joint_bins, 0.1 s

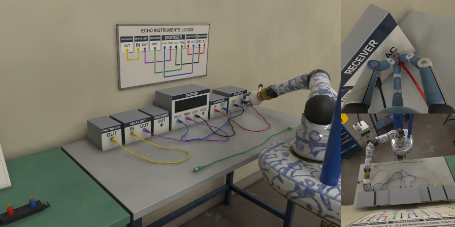R joints 68 79 52 62 -10 5 106, 700 -463 918, 85 -19 -50, -53 -27 -80, 8, tips 0 -7 145, 15 4 146, -12 4 147. Torso joints 568. Base. Camera -330 1025 1435, 72 -61 -33, -64 -77 2

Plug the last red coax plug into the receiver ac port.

128 128 128 128 128 128 128 21 128 127 128 129 129 128 127 129 128 128 128 128 128
